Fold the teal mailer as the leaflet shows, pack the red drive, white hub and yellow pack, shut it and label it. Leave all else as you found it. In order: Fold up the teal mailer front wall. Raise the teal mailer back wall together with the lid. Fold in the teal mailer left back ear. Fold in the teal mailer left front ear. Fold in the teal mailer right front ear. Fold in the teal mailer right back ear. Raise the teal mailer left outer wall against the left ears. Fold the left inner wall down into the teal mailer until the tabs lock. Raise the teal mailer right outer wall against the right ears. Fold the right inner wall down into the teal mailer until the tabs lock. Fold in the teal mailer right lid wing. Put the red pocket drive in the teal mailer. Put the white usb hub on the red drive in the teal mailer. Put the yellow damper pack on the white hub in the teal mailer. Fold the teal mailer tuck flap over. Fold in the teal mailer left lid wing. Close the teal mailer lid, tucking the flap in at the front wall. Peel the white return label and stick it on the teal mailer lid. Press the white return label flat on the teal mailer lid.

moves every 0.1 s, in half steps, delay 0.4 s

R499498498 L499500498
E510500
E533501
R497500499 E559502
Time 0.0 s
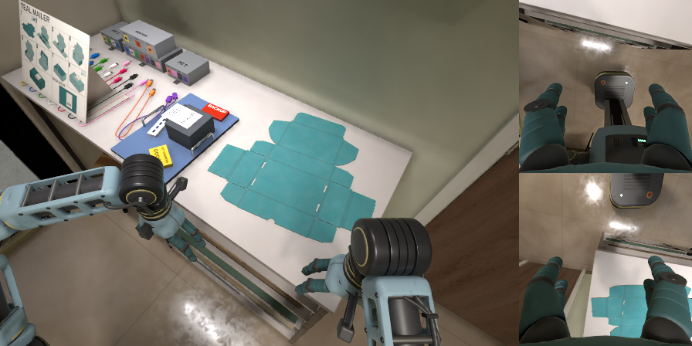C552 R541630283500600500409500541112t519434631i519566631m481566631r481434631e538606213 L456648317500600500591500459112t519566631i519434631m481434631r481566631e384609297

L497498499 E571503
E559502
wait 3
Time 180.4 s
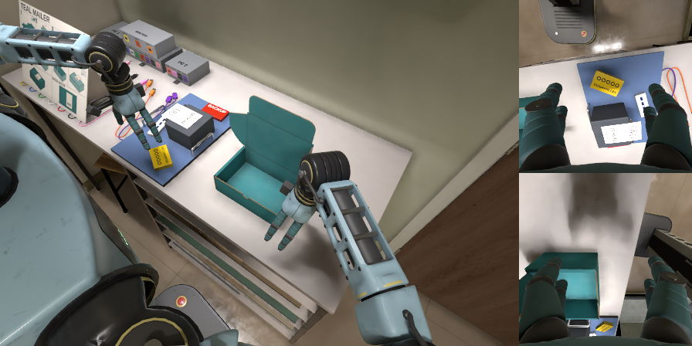C552 R524648331486599509444500417112t519434631i519566631m481566631r481434631e545595248 L422636392500600500428500569112t519566631i519434631m481434631r481566631e347576382

L500498497
hold
hold
hold
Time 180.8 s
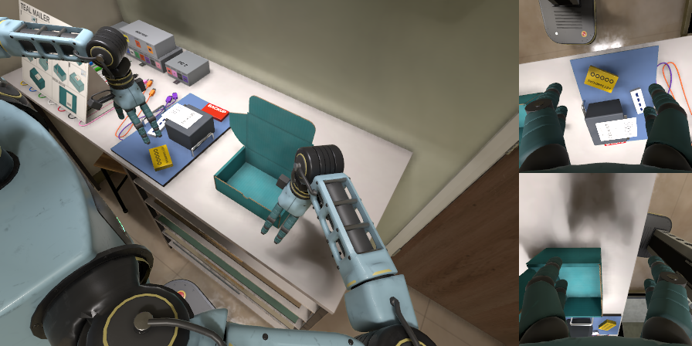C552 R522648333486598510444500417112t519434631i519566631m481566631r481434631e542595251 L421636395500600500429500570112t519566631i519434631m481434631r481566631e345576389

hold
hold
hold
hold
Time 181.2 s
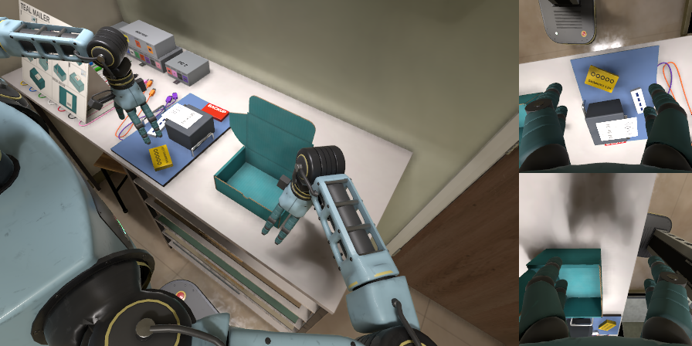C552 R522648333486599509444500417112t519434631i519566631m481566631r481434631e542595252 L421636396500600500428500570112t519566631i519434631m481434631r481566631e345576389

hold
Rt500507500i500493500m500493500r500507500 L526506535500524497500t500493500i500508500m500507500r500493500
Rt500512500i500489500m500488500r500512500 L553514572500548497500t500487500i500512500m500512500r500488500
Rt500512500i500489500 L577520605500568497500t500488500r500488500
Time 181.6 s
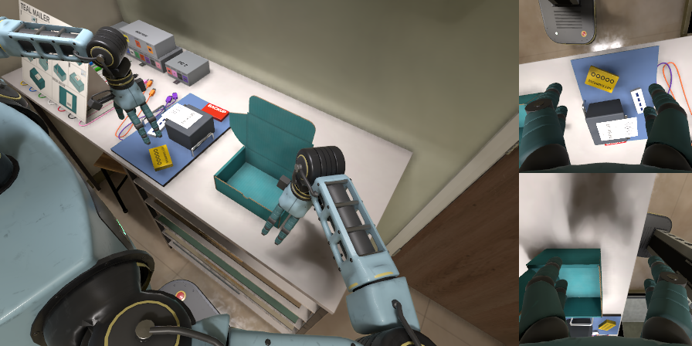C552 R523648333486598510444500417112t519434631i519566631m481566631r481434631e542595252 L421636395500600500428500570112t519566631i519434631m481434631r481566631e345575389

Rt500511499i500490499m500490499r500510499 L586524616500574497500t500488500i500510499m500510499r500489500
Rt500511500i500490500m500490500r500510500 L589526618502578496500t500488500i500511499m500510499r500489499
Rt500512500i500489500m500489500r500511500 L588524616502580493500t500489500i500511500m500511500r500489500
Rt500513500i500489500m500489500r500512500 L588524616502582493500t500495500i500505500m500504500r500491500
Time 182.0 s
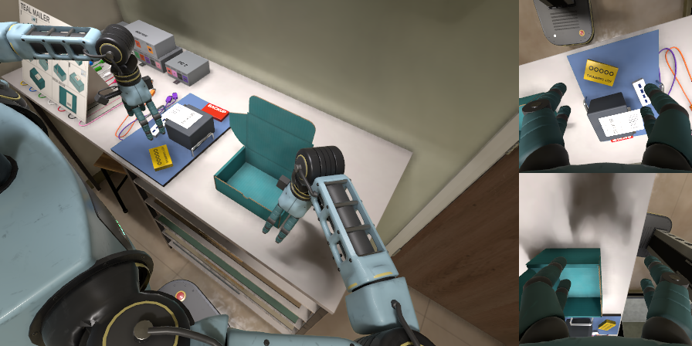C552 R522648333486599510444500417100t519442631i519558632m481559632r481442632e542595252 L426637402501600500440500580099t519557631i519442632m481442632r481559631e348580391

Rt500512500i500489500m500489500r500511500 L588522616504582495500t500497500i500505500m500505500
Rt500512500i500489500m500489500r500511500 L588524616504580495500t500498500i500503500
Rt500512500i500489500m500489500r500511500 L589522618505580494500t500491500i500513500m500512500r500489500
Rt500512500i500488500m500489500r500512500 L589524618505578494500t500497500i500504500m500504500r500496500
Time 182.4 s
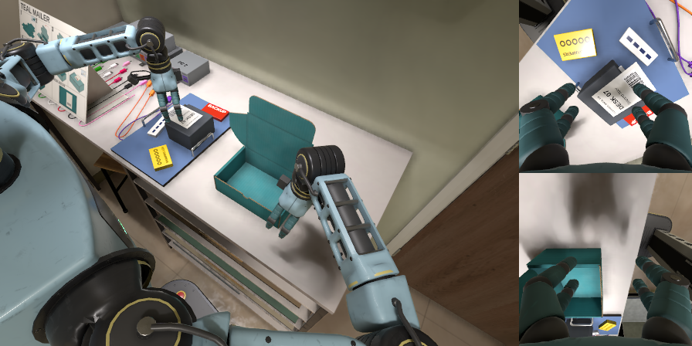C552 R523648333486599510444500417075t519456631i519547631m481547632r481453631e542595252 L440641421503600498479503598074t519543631i519453631m481453631r481546631e364596399

Rt500512500i500488500m500488500r500512500 L585520611505574494500t500501500i500501500m500501500r500500499
Rt500512500i500488500m500488500r500512500 L559514580505554496500r500504500
Rt500510500i500487500m500487500r500513500
Rt500505500i500487500m500487500r500512500
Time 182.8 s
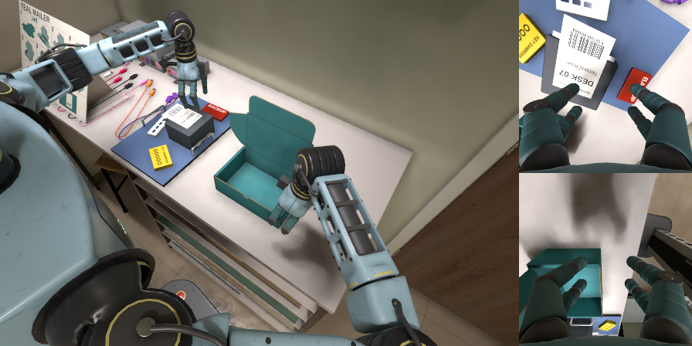C552 R523648333486599510444500417048t519470631i519535632m481535632r481465631e542595252 L455645441505600496524503597062t519538631i519460631m481459631r481539631e385601402

Rt500504500i500494500m500494500r500506500 L500496503
Rt500502500i500495500m500494500r500505500
Rt500505499i500494498m500494498r500506498
Rt500501500i500498500m500497500r500502500 L500500497502500499500
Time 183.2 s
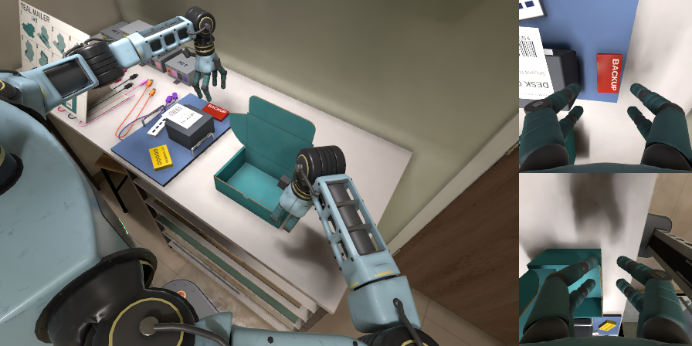C552 R523648333486598510444500417021t519484631i519521632m481522632r481479632e542595252 L465648453505600495550502587066t519541631i519459631m481459631r481541631e405596403

Ri500499500m500499500r500501500
Rt500498500 L498498497
hold
Rt500499500 L497520500t500502500i500498500m500498500r500501500
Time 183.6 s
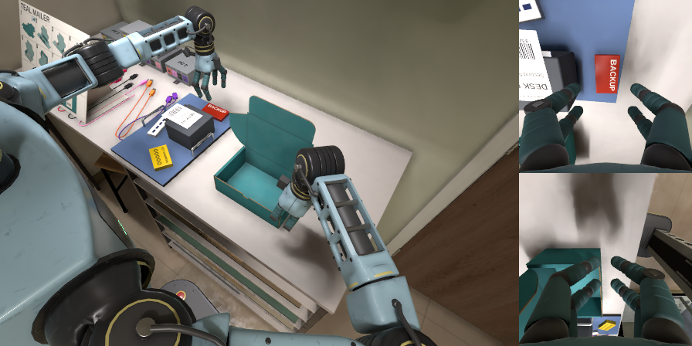C552 R522648333486598510444500417010t519488631i519514631m481514631r481486631e542595252 L464648454506600496550501586066t519541631i519459631m481459631r481542631e406596403

L498560501
L500596500
L500612500
L499602498502498499500
